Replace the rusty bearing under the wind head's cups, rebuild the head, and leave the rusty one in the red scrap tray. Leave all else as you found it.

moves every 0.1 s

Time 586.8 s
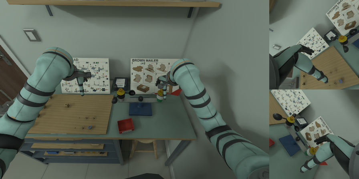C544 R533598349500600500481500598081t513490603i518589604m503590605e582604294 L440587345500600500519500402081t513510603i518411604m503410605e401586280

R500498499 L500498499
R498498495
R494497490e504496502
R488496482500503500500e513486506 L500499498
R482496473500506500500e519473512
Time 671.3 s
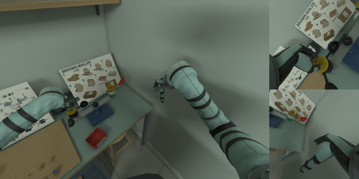C544 R530598344499600499484501599081t513490603i518589604m503590605e585601295 L408626344500600499559499419019t513476604i521445605m505445605e382588259

L501496499501460501500
L501496500500462501500e526507526
L501497500499469501500
L501497500500477501500
L501497499500487501500
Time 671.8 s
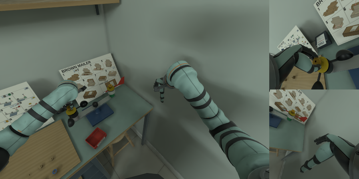C544 R530597344499600499484501599081t513490603i518589604m503590605e585601295 L408625344500600500592500462019t513477604i521445605m505445605e393592270

hold
hold
L500491498
L500484496500501500500
L501483486500505500500
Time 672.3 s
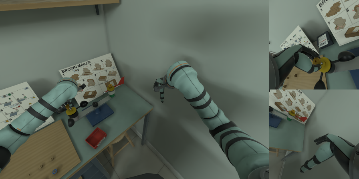C544 R530597344499600499484501599081t513490603i518589604m503590605e585601295 L408621343500600500593500464019t513477604i521445605m505445605e394592270

L501485473500510500500
L502489462500515500500
L502495455499517500500
L501498453499518499500
L502500454499518499500
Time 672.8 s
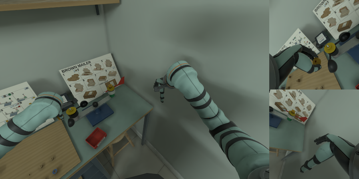C544 R530597344499600499484501599081t513490603i518589604m503590605e585601295 L409618322500600501579501438019t513477604i521445605m505445605e382593254

L502504457499518500500
L502510461499518500500
L502517467499518500500
L502523473499518500500
L501530479499518500500
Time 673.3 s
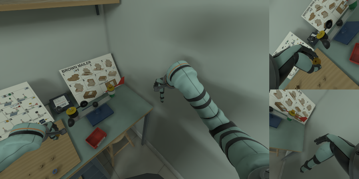C544 R530597344499600499484501599081t513490603i518589604m503590605e585601296 L409626305499600500556500417019t513477604i521445605m505445605e373593230

L501536483500518500500
L501540486500518499500
L501542487500518499500
L500543488500518500500
L500543489500517500500
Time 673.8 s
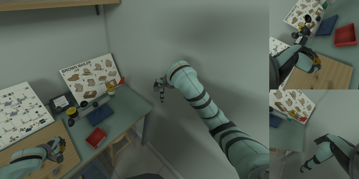C544 R530597344499600499484501599081t513490603i518589604m503590605e585601296 L409651297499600499522499402019t513477604i521445605m505445605e372593215

L501542491501513499500
L501538494501509499500e505508496
L500528497e505508500
L500518499500501500500
L501508499
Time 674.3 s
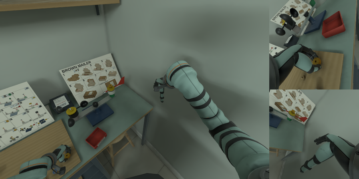C544 R530597344499600499484501599081t513490603i518589604m503590605e585601296 L410667295500600500511500401019t513477604i521445605m505445605e375597213

L501501499t500489497
hold
hold
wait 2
L500498500
hold
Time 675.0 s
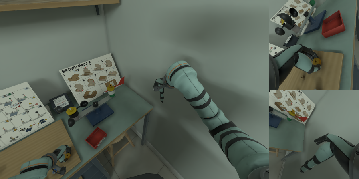C544 R530597344499600499484501599081t513490603i518589604m503590605e585601296 L409667295500600500511500401019t513477604i521445605m505445605e375597213

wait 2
Lt500494499i499503499m500502499
Lt500499500i500501500m500501500
Lt500501500i500499500m500499500
L500497499t500501500i500498500m500498500
L500492499t500502500i500497500m500498500
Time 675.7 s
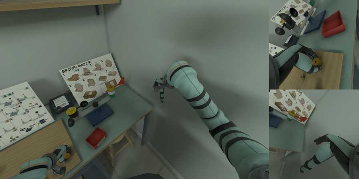C544 R530597344499600499484501599081t513490603i518589604m503590605e585601296 L409667295500600500511500401022t512479604i521444605m505444605e375597213

L501485500500499500500t500502500i500497500m500497500
L501475501500498500500t500508500i500491500m500491500
L500465502500497500500t500514500i500487500m500486500
L500457506500494500500t500518500i500483500m500483500
L501452509500491500500t500514500i499486500m500486500
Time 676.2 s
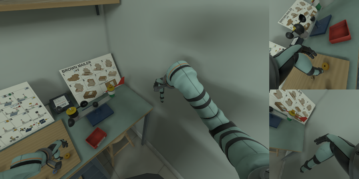C544 R530597344499600499484501599081t513490603i518589604m503590605e585601296 L409652297500600500517500401049t512491605i521430606m506430606e371591214

L501451511500490500500e492487517
L500451512500489500500e493486522
L500452515500489500500
L500454520500488500500
L499461529499487500500
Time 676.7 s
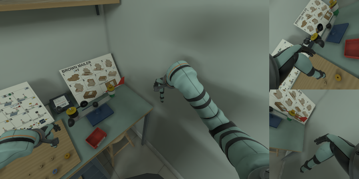C544 R530597344499600499484501599081t513490603i518589604m503590605e585601296 L409629304500600500534500406066t512500604i520421606m506421605e368585226

L499469537499487501500
L499481544500488501500
L498490548501488501500
L498495548501488500500
L499498547501489500500
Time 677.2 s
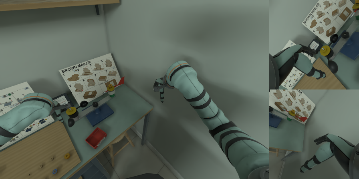C544 R530597344499600499484501599081t513490603i518589604m503590605e585601295 L408617326500600499556499417066t512500604i520421606m506421605e377587251

L499503541501491501500
L499508533501493501500
L499512519501496500500
L499512507
L499508500
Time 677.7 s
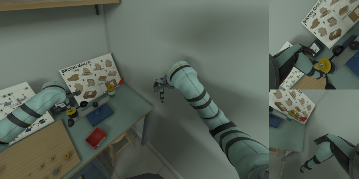C544 R530597344499600499484501599081t513490603i518589604m503590605e585601295 L408622344500600499566499425066t512500604i520421606m506421605e385589263

hold
hold
hold
hold
L500499499500504501500
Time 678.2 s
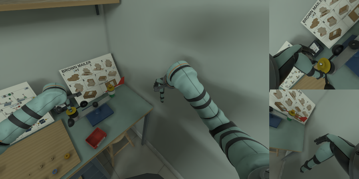C544 R530597344499600499484501599081t513490603i518589604m503590605e585601295 L408623344500600500566500424066t512500604i520421606m506421605e385590262

L500499499500508501500
L501498499500507500500
hold
hold
hold
L500507499
